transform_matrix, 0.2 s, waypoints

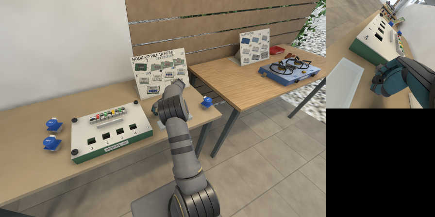R 543 -97 58, 1 0 -100, 31 95 0, 19, tips 13 22 104, 18 54 105, 3 55 105. Base. Camera 14 124 666, 64 -30 -70, -43 -90 0
matrix: -0.950 0.312 0.006 0.543 0.312 0.950 0.000 -0.097 -0.005 0.002 -1.000 0.058; gripper: 0.019; thumb: 0.013 0.022 0.104; index: 0.018 0.054 0.105; middle: 0.003 0.055 0.105
base: 0.000 0.000 0.000

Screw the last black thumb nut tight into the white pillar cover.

matrix: -0.955 0.295 0.006 0.530 0.295 0.955 0.000 -0.081 -0.005 0.002 -1.000 0.111; gripper: 0.004; thumb: 0.014 0.038 0.100; index: 0.018 0.044 0.102; middle: 0.003 0.048 0.103
